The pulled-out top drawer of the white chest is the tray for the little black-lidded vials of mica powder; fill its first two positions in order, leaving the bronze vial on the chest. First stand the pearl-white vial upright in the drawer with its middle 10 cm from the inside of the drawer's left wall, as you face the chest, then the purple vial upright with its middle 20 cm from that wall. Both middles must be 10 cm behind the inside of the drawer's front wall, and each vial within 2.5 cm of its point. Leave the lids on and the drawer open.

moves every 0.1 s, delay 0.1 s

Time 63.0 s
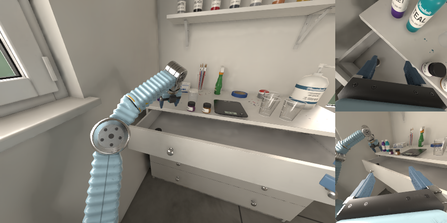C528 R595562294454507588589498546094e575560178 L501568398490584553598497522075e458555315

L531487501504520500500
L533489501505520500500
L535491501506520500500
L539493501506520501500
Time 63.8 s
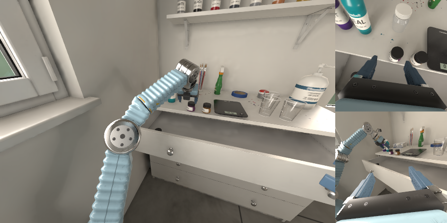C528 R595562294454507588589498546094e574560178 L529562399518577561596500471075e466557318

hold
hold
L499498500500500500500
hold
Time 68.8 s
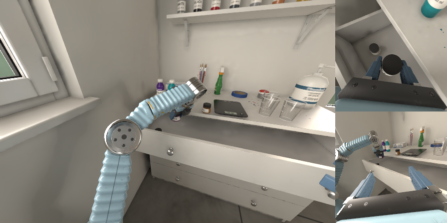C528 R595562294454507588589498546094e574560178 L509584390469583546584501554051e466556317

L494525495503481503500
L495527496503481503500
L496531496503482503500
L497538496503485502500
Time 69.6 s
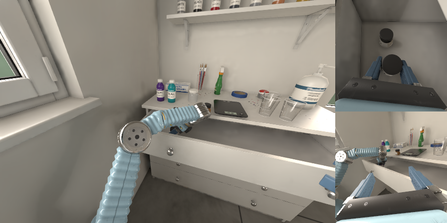C528 R595563294454507588589498546094e574560177 L506611387447577534554501584051e470563323

L499515498
L499508499
hold
hold
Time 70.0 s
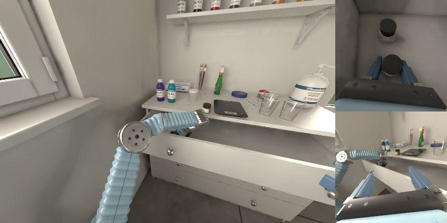C528 R595563294454507588589498546094e574560177 L506617386447578534554500584051e470563324

L499500500500500500524
hold
hold
hold
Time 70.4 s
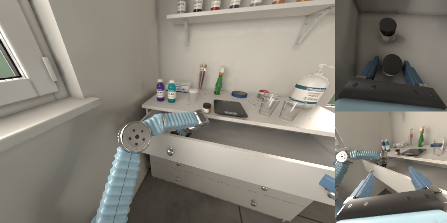C528 R595563294454507588589498546094e574560178 L506617386447578534554501584075e470564324

hold
hold
L500493500
L500483500
L500470501
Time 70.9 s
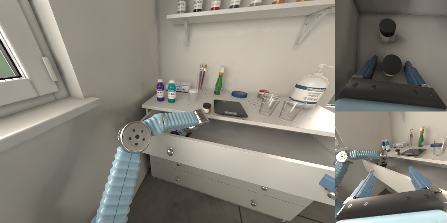C528 R595563294454507588589498546094e574560177 L506616386447578534554501584075e470564324

L500457503500501499500
L501450504499505498500
L502449504498512497500
L502452505497517497500
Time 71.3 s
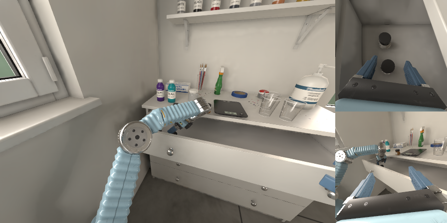C528 R595563294454507588589498546094e574560177 L507597388451580536560501580075e471560321

L503457505497519497500
L503460505497519497500
L503459504498519497500
L502461504499517498500
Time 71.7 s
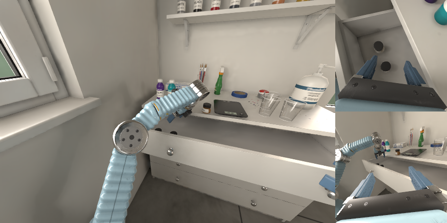C528 R595563294454507588589498546094e575560178 L508581390465583543578501562075e469558318

L501467503499512498500
L500478502500507499500
hold
hold
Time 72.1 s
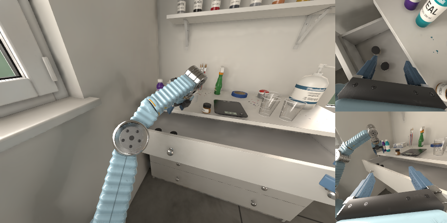C528 R595563294454507588589498546094e574560178 L509572391472584546585500552075e471557317

hold
hold
hold
hold
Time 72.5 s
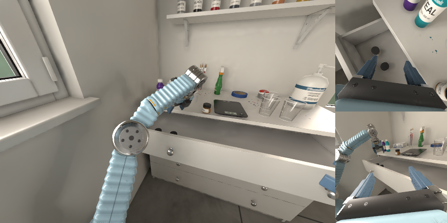C528 R595563294454507588589498546094e574560178 L509572391472584547585500552075e471557317

hold
hold
hold
hold
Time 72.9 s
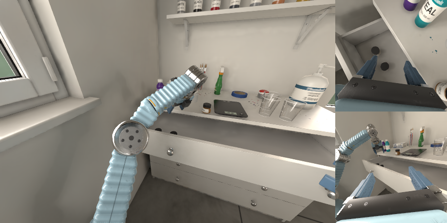C528 R595563294454507588589498546094e574560178 L509572391472584547585500552075e471557317

done
